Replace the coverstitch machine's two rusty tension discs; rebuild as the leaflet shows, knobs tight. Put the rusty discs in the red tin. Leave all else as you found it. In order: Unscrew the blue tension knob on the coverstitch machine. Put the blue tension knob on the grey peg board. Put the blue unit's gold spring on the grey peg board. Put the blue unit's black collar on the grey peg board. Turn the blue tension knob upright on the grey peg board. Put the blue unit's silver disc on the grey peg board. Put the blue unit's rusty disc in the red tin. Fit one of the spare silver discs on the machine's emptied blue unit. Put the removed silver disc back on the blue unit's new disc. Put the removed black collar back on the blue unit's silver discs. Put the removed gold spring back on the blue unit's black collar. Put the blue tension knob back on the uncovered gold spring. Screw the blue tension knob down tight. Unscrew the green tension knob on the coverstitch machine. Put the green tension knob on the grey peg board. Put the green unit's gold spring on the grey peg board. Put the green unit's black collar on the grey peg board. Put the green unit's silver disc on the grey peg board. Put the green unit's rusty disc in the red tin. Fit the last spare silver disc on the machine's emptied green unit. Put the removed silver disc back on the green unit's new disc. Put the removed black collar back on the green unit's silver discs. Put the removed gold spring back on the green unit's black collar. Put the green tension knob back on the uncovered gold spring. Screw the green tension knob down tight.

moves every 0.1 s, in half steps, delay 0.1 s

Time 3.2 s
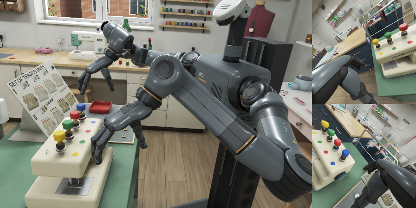C524 R448585471501600500407500463096t517487622i529606624m506607625r482607621e485570562 L485586373500600500593500537096t517513622i529394623m506393625r482393621e581584355

hold
R500498500 L500498500
R500492500e500492500 L500492500e500492500
R500482500e500482500 L500482500e500482500
R500472500e500472500 L502472501e500472500
R502466501e500466500 L502466501e500466500
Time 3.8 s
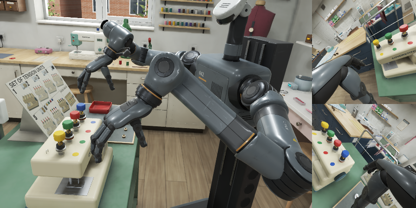C524 R448582471501600500407501463096t517487622i529606624m506607625r482607621e485566562 L485583373500600500593500537096t517513622i529394623m506393625r482393621e581581355

R502458501e500460500 L500458500e500460500
R500452500e498456499 L500452500e497454500
R500446500e500452497 L500446500e496452499
R500452500e498456499 L500454500e498456499
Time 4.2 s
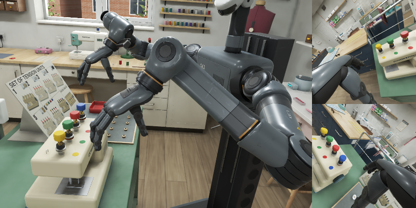C524 R448573471501600500407501463096t517487622i529606624m506607625r482607621e485557562 L485574373500600500593500537096t517513622i529394623m506393625r482393621e580572355

R500462500e500462500 L500462500e500462500
R500464500e500464500 L500464500e500464500
R500464500e500464500 L500462500e500464500
R500464500e500462500 L500462500e500464500
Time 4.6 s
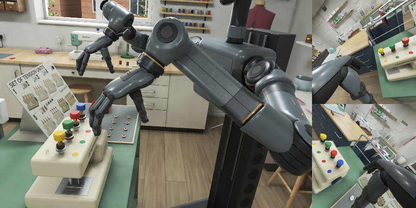C524 R448564471501600500407500463096t517487622i529606624m506607625r482607621e484549562 L485565373500600500593500537096t517513622i529394623m506393625r482393621e580563355

R502464501e500462500 L502464501e502464501
R502458501e500458500 L502460501e502458501
R500456500e500456500 L500456500e500454500
R500454500e500454500 L500454500e500454500
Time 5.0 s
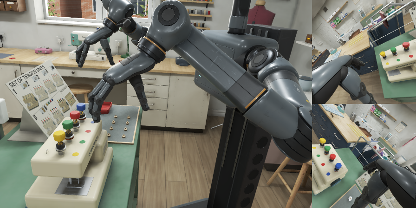C524 R448556471501600500407501463096t517487622i529606624m506607625r482607621e485540562 L485556373500600500593500537096t517513622i529394623m506393625r482393621e580554355

R500454500e500454500 L500454500e500456500
R500452500e500454500 L500454500e500454500
R500454500e500454500 L500454500e500454500
R500454500e500454500 L500454500e500454500
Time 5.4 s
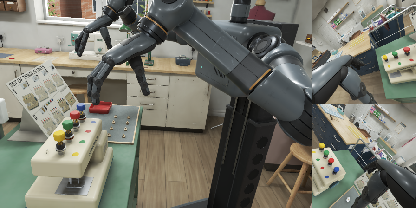C524 R448545471501600500407501463096t517487622i529606624m506607625r482607621e485530562 L485546373500600500593500537096t517513622i529394623m506393625r482393621e580545355

R500454500e500456500 L502454501e500456500
R500456500e500456500 L502456501e500456500
R500458500e500458500 L500458500e500458500
R502458501e500458500 L500458500e500458500
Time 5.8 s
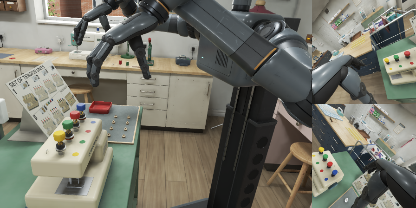C524 R448536471501600500407500463096t517487622i529606624m506607625r482607621e484520562 L485537373500600500593500537096t517513622i529394623m506393625r482393621e580535355

R502460501e500460500 L500458500e500458500
R500458500e500458500 L500458500e500458500
R500458500e500458500 L500458500e500458500
R500460500e500458500 L500460500e500460500
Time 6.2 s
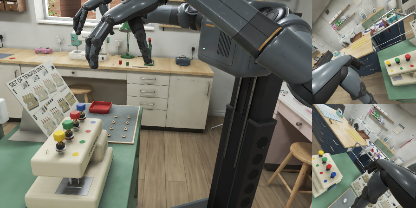C524 R448527471501600500407500463096t517487622i529606624m506607625r482607621e485511562 L485528373500600500593500537096t517513622i529394623m506393625r482393621e580526355

R500460500e500460500 L500462500e500460500
R500460500e500462500 L500462500e502462501
R500462500e502460501 L500462500e503460500
R503470500e500462503 L502468501e504462501
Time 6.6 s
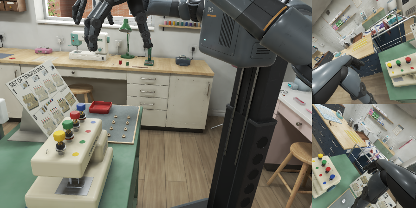C524 R448518471501600500407501463096t517487622i529606624m506607625r482607621e485503562 L485519373500600500593500537096t517513622i529394623m506393625r482393621e580517355

R502476501e500470503 L502476501e504470501
R500484500e502482501 L500484500e503480500
Le500494500
hold
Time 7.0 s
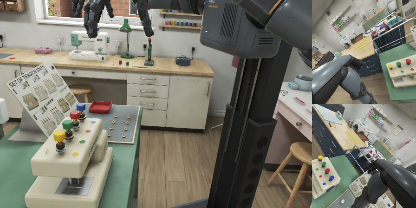C524 R448514471500600500407500463096t517487622i529606624m506607625r482607621e485498562 L485515373500600500593500537096t517513622i529394623m506393625r482393621e581513355

hold
B500500504
B500500517
L503498500 B500500536
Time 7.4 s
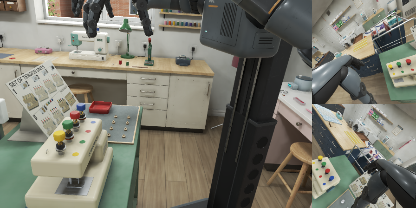C524 R448514470501600500407501463096t517487622i529606624m506607625r482607621e484498561 L486515373500600500593500538096t517513622i529394623m506393625r482393621e583513355

R503498495 B500500553
L506500492 B500500564
B500500566
B500500562
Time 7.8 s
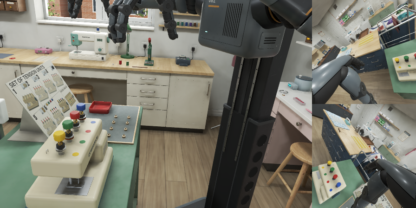C524 R453514444501600500416501446096t517487622i529606623m506607625r482607621e472498541 L508515355500600500584500554096t517513622i529394623m506393625r482393621e606513356

B500500551
B500500537
B500500518
R497500505 L495498507
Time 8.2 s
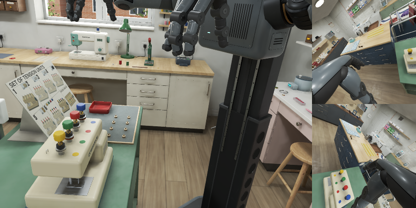C524 R459514429500600500422501437096t517487622i529606623m506607625r482607621e466498527 L524515347500600500577500563096t517513622i529394623m506393625r482393621e621513359

R495500504 L495500504
hold
hold
hold
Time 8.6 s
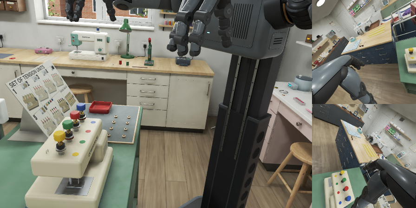C524 R458514430501600500422501437096t517487622i529606624m506607625r482607621e466498528 L523515348500600500577500563096t517513622i529394623m506393625r482393621e620513358

hold
hold
hold
hold
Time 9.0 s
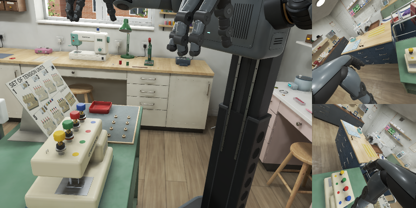C524 R458514430500600500422500437096t517487622i529606623m506607625r482607621e466498528 L523515347500600500578500563096t517513622i529394623m506393625r482393621e620513358

R500500500
R506502495498498496500
R515504489493498493500
R523506482489498488500e500502503
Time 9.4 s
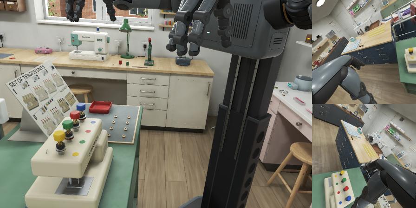C524 R459514429502600499423501437096t517487622i529606623m506607625r482607621e466499527 L523515347500600500578500563096t517513622i529394623m506393625r482393621e620513358

R529508476485496482500e501502506
R536508469480494476500e502510501
R547508464477496470500e501514506
R555504460473496462500e502514504
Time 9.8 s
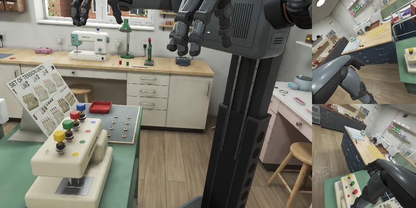C524 R467516423517598487425505434096t517487622i529606623m506607625r482607621e466501528 L523515347500600500577500563096t517513622i529394623m506393625r482393621e620513358

R560496459470498455500e503518507
R564488457466500447500e504522505
R565476455464504440500e504522508
R561466457462508432500e506524509
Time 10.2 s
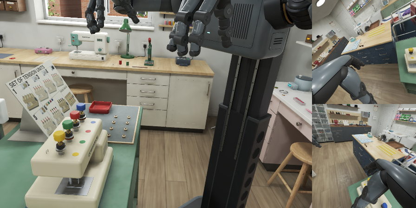C524 R483513411553577464429517431096t517487622i529606623m506607625r482607621e467505529 L523515347500600500577500563096t517513622i529394623m506393625r482393621e620513358

R550450459462512425500e506526509
R536438462463516416500e506528509
R515430464463522406500e508530510
R486426468465528400500e509532511
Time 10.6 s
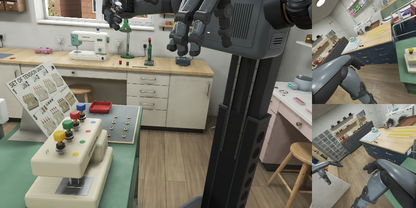C524 R492501403577531445436536432096t517487622i529606623m506607625r482607621e468510530 L523515347500600500577500563096t517513622i529394623m506393625r482393621e620513358

R454428475467532394500e511532512
R423438485467538389500e512532514
R400446493470542382500e512534514
R395448507469540373500
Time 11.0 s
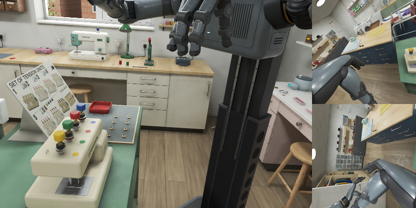C524 R479484398556460427459562434096t517487622i529606623m506607625r482607621e470516533 L523515347500600500577500563096t517513622i529394623m506393625r482393621e620513358

R401452523466534371500
R405464539460528372500
R407482550456526371500e515536506
R407508557454524370500e514530508
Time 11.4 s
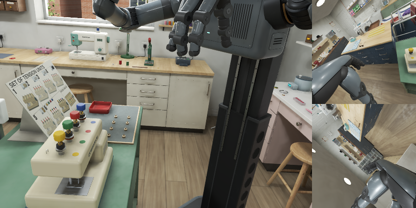C524 R455474404479424439505562421096t517487622i529606623m506607625r482607621e473524534 L523515347500600500577500563096t517513622i529394623m506393625r482393621e620513358

R412528563449524374500e515530506
R421546567445524379500e518534503
R432556570442526384500e517532500
R446564567440528390500e516528499
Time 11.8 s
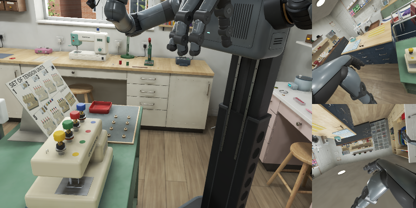C524 R434482418413460473525511404096t517487622i529606623m506607625r482607621e477530536 L523515347500600500577500563096t517513622i529394623m506393625r482393621e620513358

R461570566440530397500e514526498
R475578561438532403500e513524499
R485584546444532409500e508514496
R494586525451530412500e499500492
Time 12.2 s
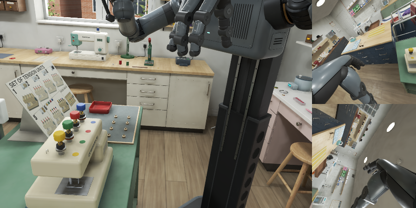C524 R426500432403526497492461408096t517487622i529606623m506607625r482607621e480534536 L523515347500600500577500563096t517513622i529394623m506393625r482393621e620513358

R504588505459526415500e489488488
R509586494466526420500e485482487
R515578493473528427500e484478489
R521570498478530434500e484478489
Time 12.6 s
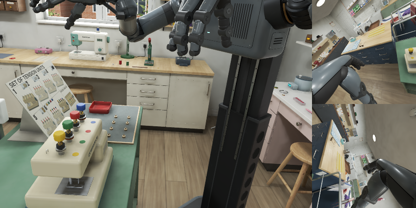C524 R429523433441580499443457430096t517487622i529606623m506607625r482607621e477531533 L523515347500600500577500563096t517513622i529394623m506393625r482393621e620513358

R523560502482530441500e487482491
R524552504487530449500e489482492
R524544507491530457500e489482495
R523538509494528464500e491486496
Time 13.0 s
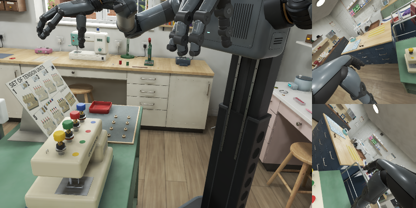C524 R434535434472596499418476448096t517487622i529606623m506607625r482607621e474527532 L523515347500600500577500563096t517513622i529394623m506393625r482393621e620513358

R520532509496526468500e493488495
R517524507497522473500e495490494
R514518508499518480500e495490497
R511514508500514486500e496492499
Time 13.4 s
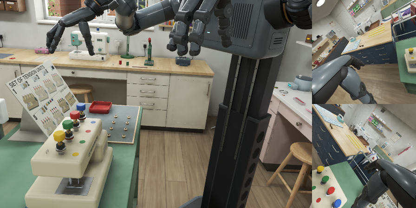C524 R439541436494600499407494465096t517487622i529606623m506607625r482607621e473525531 L523515347500600500577500563096t517513622i529394623m506393625r482393621e620513358

R508508506500510490500e497494498
hold
R502502501501502498500
hold
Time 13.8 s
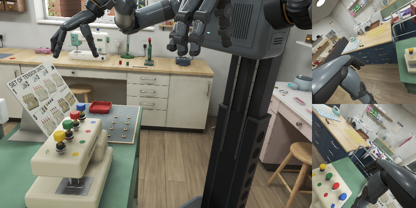C524 R441543437499600500404499470096t517487622i529606623m506607625r482607621e473525531 L523515347500600500577500563096t517513622i529394623m506393625r482393621e620513358

hold
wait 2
Rr501490501
Rr504458495
Rr505437468
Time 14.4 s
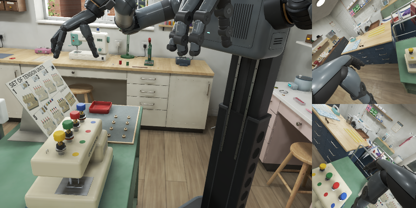C524 R441543437500600500404500471096t517487622i529606623m506607625r483601622e473525530 L523515347500600500577500563096t517513622i529394623m506393625r482393621e620513358

Rr504448449
Rr501476454
hold
Rr500500492
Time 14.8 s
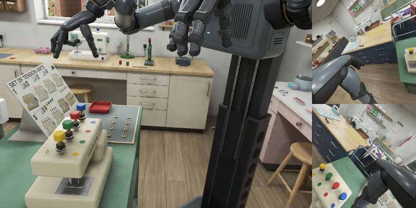C524 R441543437500600500404500471096t517487622i529606623m506607625r487540572e473525530 L523515347500600500577500563096t517513622i529394623m506393625r482393621e620513358

Rr500500497
R500508500t500506502i499494501m500494500
R500520500t500511502i499489501m500488500
R502538501t500512502i499489501m500488500
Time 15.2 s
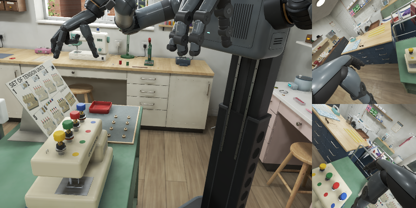C524 R441544437500600500404500471096t517490623i529602625m506604625r487541567e473525531 L523515347500600500577500563096t517513622i529394623m506393625r482393621e620513358

R502554501t500512500i499488500m500488500
R500564503t500510499i499488500m500488500
R500568503t500509499i499489500m500488500
R502566501t500511500i499489500m500488500
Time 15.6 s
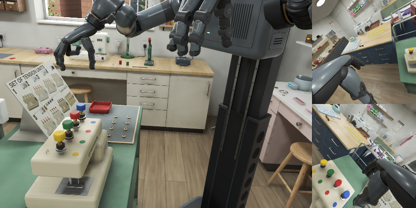C524 R441558437500600500404500471062t517506623i527585625m506586625r487541567e476530533 L523515347500600500577500563096t517513622i529394623m506393625r482393621e620513358

R503566502t500513500i499489500m500488500
R503566502t500512500i500495500m500493500e512516511
R502566501i499495500m500495500e511514508
R500556500t500502500i500497500m500497500
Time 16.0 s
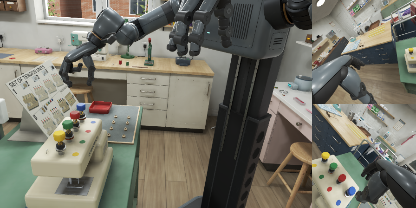C524 R442570438500600500404500471040t517519623i526576625m506575625r487541567e479534535 L523515347500600500577500563096t517513622i529394623m506393625r482393621e620513358

R502544501498500499500t500498500i500499500m500499500
R502526501t500504499i500496499m500496499r500500498
Rt500502500i500499500m500499500r500500499
Rt500504500i500497500m500498500
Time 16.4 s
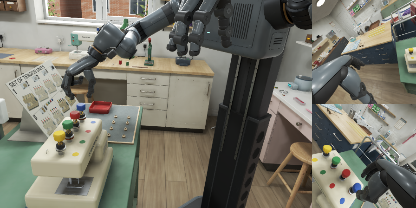C524 R442578438500600500404500471035t517521623i526572624m506572624r487541566e480536535 L523515347500600500577500563096t517513622i529394623m506393625r482393621e620513358

Rt500507499i500496499m500497499r500500498
Rt500499500i500501500m500501500r500500501
hold
hold
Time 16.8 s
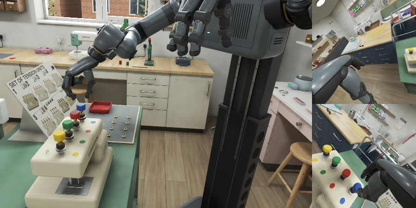C524 R442578438500600500404500471030t517524623i526571624m506571624r487540566e480536535 L523515347500600500577500563096t517513622i529394623m506393625r482393621e620513358

hold
R500502500
R500512500
R502522501
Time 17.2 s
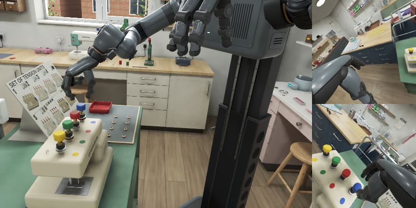C524 R442580438500600500404500471035t517521623i526573625m506573624r487541567e481536535 L523515347500600500577500563096t517513622i529394623m506393625r482393621e620513358

R502534501
R500542500t500502500i500498500m500498500
R499536502t500503500m500499500r500500499
R500524500t500501500m500498500r500499500
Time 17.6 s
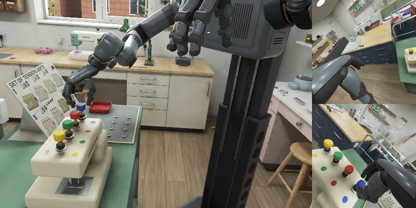C524 R442587438500600500404500471032t517523623i526571625m506571624r487541567e482539535 L523515347500600500577500563096t517513622i529394623m506393625r482393621e620513358

R500512500t500503500i500498500m500498500
Rt500508499i500495499m500496499r500500498
R502500501t499500500i500499500m500499500r500501500
Rt500504500i500498500m500498500r500501499
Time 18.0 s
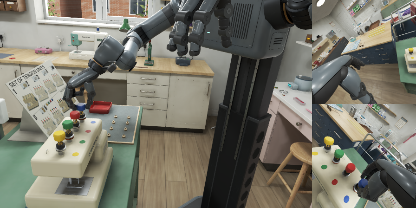C524 R442588438500600500404500471025t517526623i525568624m506569624r487540565e483539535 L523515347500600500577500563096t517513622i529394623m506393625r482393621e620513358

Rt501507498i500497499m500497499r500500497
Rt501510498i500495499m500495499r500500497
Ri500495499m500495499r500500497
Rt500509498r500500497
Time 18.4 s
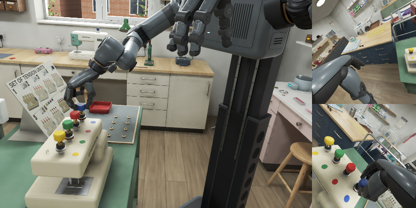C524 R442588438500600500404500471023t517528623i525567624m506567624r487541563e483539535 L523515347500600500577500563096t517513622i529394623m506393625r482393621e620513358

Ri500495499
Rt501510498m500495499r500500497
Rt501511498i500495499r500500497
Ri500494499
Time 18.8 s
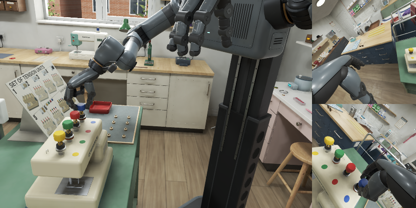C524 R442588438500600500404500471022t517528623i525566624m506567624r487541559e483539535 L523515347500600500577500563096t517513622i529394623m506393625r482393621e620513358

R499498502t501512497m500495498r500501498
Rm500494498
Rr500501499
Rt501513497i500493499r500501499
Rt501514496m500494498r500501499
Ri499493498
R499500502500480500500
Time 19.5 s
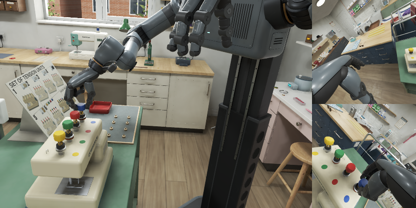C524 R442588438500600499404500471022t517528623i525566625m506566624r486543556e483539535 L523515347500600500577500563096t517513622i529394623m506393625r482393621e620513358

R499500504502446501500e490462539 L499500502
R499498504502416501500
R498498503500398500500
R498498503498396499500e471416528
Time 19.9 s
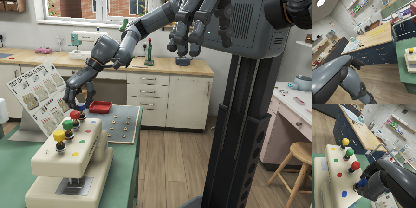C524 R442588438500600501434501425021t518528623i525566624m506566624r486543556e480529544 L523515347500600500577500563096t517513622i529394623m506393625r482393621e620513358

R495498504498408499500 L500500500
R493498503500420500500
R493498503500424500500
R491498503500424500500
